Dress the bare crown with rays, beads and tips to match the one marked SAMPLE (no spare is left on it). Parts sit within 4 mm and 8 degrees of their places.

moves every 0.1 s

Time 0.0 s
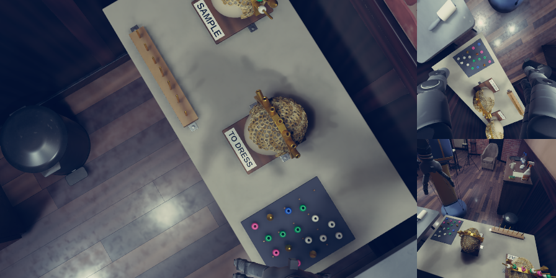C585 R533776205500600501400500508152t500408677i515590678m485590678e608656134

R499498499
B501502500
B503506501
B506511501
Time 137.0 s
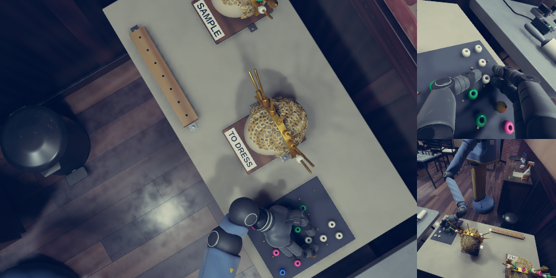C585 R564872215573561469485470406020t500478676i515521678m485521678e477805116

Rt500505500
Rt500505500i500495500m500496500
Rt500501499i500499499m500499499
Rt500504498i500497498m500495498
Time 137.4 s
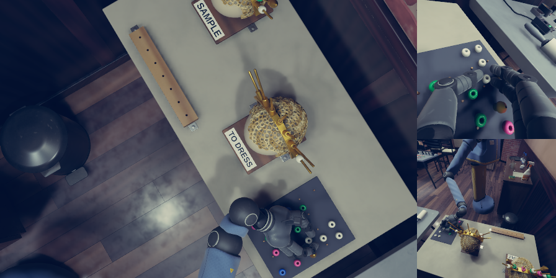C585 R564872214573561469485470406013t500482677i515516678m485519678e477805116

Rt500505498i500497498
R499495499t500503499i500498499m500496499
R499485499t500503499
R499472500501499499500i500499500m500495499
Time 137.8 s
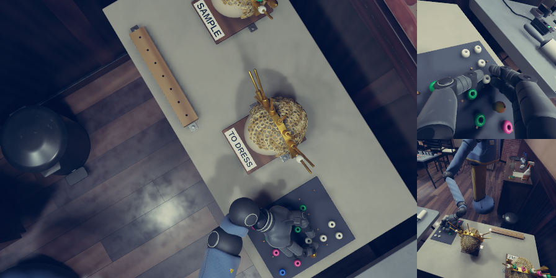C585 R564870214573561469485470406011t500483676i515514676m485519678e477804115

R496460504503497500500
R492453509505494501500
R488451514507491501500t500504499i500499500m500494498
R486454518508488501500t500505498i500498499m500493497
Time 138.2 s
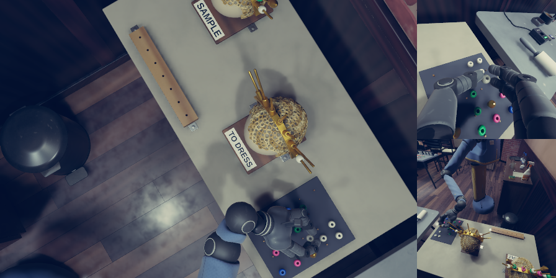C585 R562855217574563478492475403010t500483676i515513676m485518678e479802108

R484455520509486501500t500507497i500497499m500492497
R484455520510486501500t500508497i500497499m500491497
R484455520511485501500t500508497i500497499e458543499
R485456520511485500500t500508497m500490496
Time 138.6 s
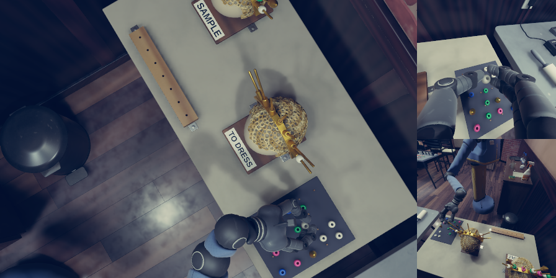C585 R556837227574567501512489401008t500484675i515510676m485518678e467814105

R485457520510486500500t500508497i500498499m500489496
R485459520510487501500i500498500
R487464518509488501500e439544550
R488469515508489500500e442535555
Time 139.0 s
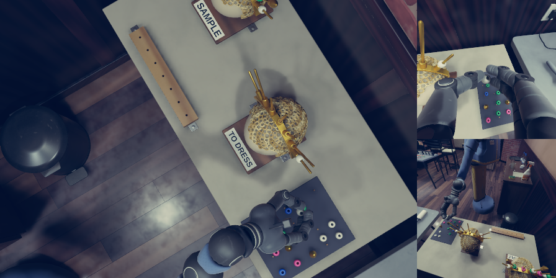C585 R550818236570566527532504406006t500484675i515508675m485518678e443834119

R489470513507490500500
R489472513507491500500
R490475512506492500500
R491477510506493500500m500488496
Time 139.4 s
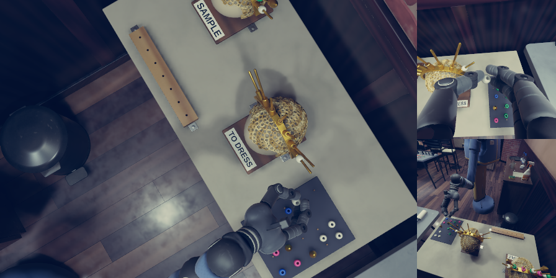C585 R546807242565563542545513412006t500484675i515507675m485518678e422842146

R492477510506493500500t500504499i500503501m500492497
R492478510505494501500t500502500i500504502m500492498
R492477510505494501500t500503499i500503501
R492477509505493500500i500502501m500493498
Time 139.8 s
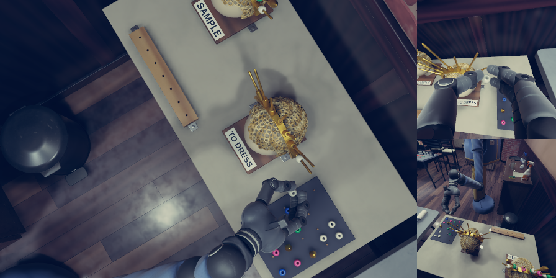C585 R543798247559560553553520418009t500483676i515510676m485518678e406838176

R492479509504494500500
R493482508503495501500
R496487504502497501500t500503499i500501500m500494498
R497493501
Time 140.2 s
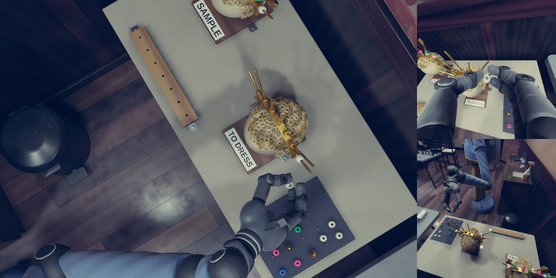C585 R540791250555558561559525423009t500483676i515511677m485518678e398826200

R499497499500500500500i500501500
hold
R499498499
hold
hold
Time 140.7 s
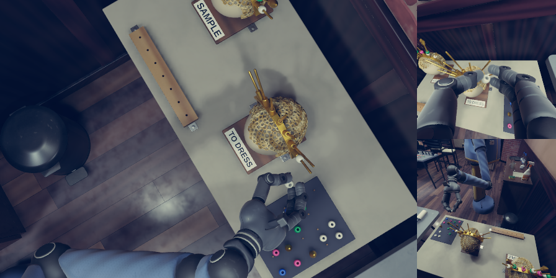C585 R540791251554558561559525424010t500482676i515512677m485518678e398827200

R510499504
R521500509
R529502512500500499500
R530502512t500504499i500499500m500493498
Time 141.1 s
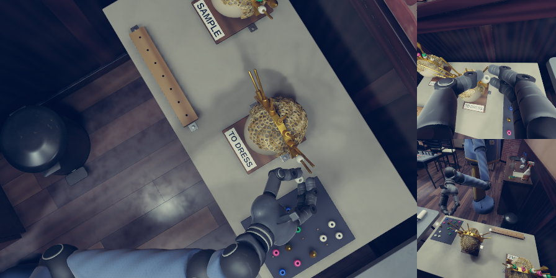C585 R548792254554558561559525423010t500482676i515512677m485518678e405826198

R525501511t500505498m500492497
R518500508t500507498i500498499e519495498
R509500505i500498499m500491497e512498497
R502501503t500506498m500492497e506500496
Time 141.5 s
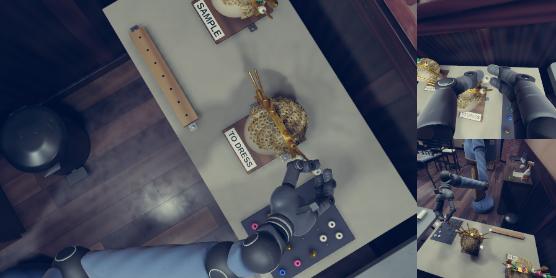C585 R557793258554558561560524424008t500483676i515510676m485518678e412824198

R498502502t500502499i500502501m500494498e502502495
R498503501e501503496
R498503501e501503496
R497503502m500495498e501502496
